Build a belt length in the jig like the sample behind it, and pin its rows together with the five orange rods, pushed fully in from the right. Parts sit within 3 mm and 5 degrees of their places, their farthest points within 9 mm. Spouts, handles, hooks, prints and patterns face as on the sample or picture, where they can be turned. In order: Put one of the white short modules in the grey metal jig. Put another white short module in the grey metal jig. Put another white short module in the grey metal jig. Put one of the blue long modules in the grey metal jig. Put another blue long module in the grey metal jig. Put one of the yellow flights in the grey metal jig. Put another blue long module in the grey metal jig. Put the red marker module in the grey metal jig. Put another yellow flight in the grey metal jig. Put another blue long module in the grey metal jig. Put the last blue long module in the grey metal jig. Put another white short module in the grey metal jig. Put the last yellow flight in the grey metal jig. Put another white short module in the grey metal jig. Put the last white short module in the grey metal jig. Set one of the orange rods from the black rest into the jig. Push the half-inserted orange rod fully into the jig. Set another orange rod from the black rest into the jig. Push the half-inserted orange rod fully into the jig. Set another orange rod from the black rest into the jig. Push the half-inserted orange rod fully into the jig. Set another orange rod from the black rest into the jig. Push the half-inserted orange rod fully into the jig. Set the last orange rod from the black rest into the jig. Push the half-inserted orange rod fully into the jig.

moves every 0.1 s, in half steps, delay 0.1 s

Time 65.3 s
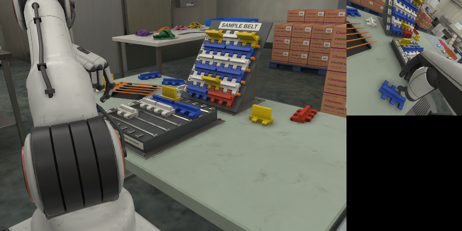C522 R428580501501600501599499487030t521541676i533592678m508592678r486557594l470556584e435503406

R483522495
hold
hold
hold
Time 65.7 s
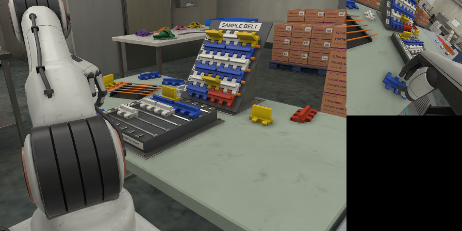C522 R422586500501600500599499484030t521541676i533592678m508592678r486557594l470556584e432508407

hold
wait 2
R503498497
hold
hold
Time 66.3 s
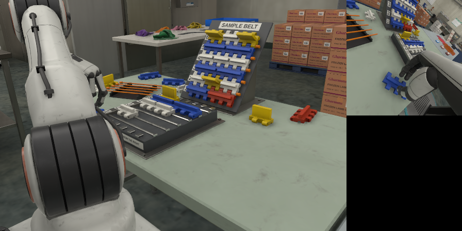C522 R423585500501600500599499485030t521541676i533592678m508592678r486557594l470556584e432507407

hold
R500510500t500505500i500494500m501495500
R497522503
R497524500i500493500m500495500
R499516499t500504500i500493499m500494499
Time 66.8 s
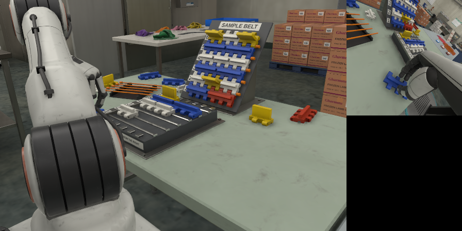C522 R422589501501600500599499485021t521545676i533586679m509587678r486557594l470556584e432509408

R500512497i500494500m500495500
R501508499t500504500i500494500m500495500
Rt500504500i500495500m500496500
Rt500504500i500499499m500495500
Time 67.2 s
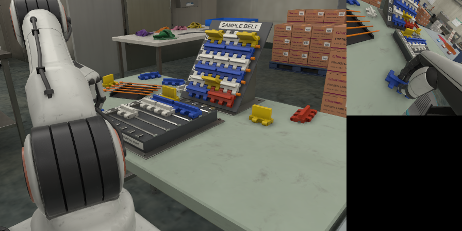C522 R422591501501600500599499485012t521548676i534581679m509582678r486557594l470556584e432510408

R500502497t500499500i500501499m500495500
Rt500504499i499496499m500499499
Rt501512496i499492498m499497497r500501497l500500498
Rt502519494i498489497m499494496r500500496l501500496
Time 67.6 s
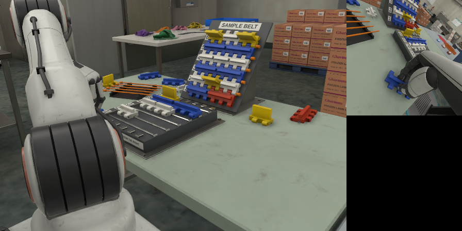C522 R422591501501600500599499485009t521548677i534579678m509578678r486557594l470556584e432510408

Rt502520493i498489496m499492496r500500496
Rt502519494r500500496l501501496
R501500499r500500496l501501496
R501494499r500500496
